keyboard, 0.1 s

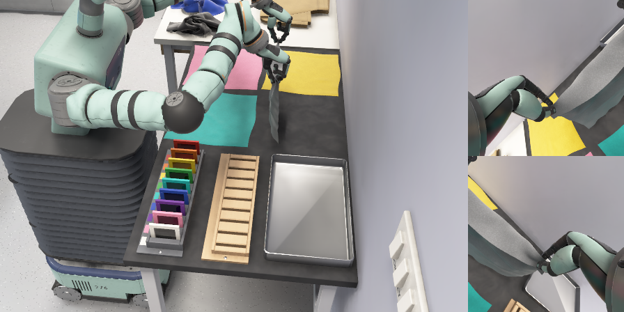R 107 749 1057, 0 100 -1, 99 0 -10, 0, tips 13 34 104, 14 46 104, 5 38 53. L 129 748 1255, 0 100 -1, -99 0 10, 0, tips 13 -32 104, 14 -44 104, 5 -38 52. Base. Camera 973, 0 70 72, 100 0 0

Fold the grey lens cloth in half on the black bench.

-
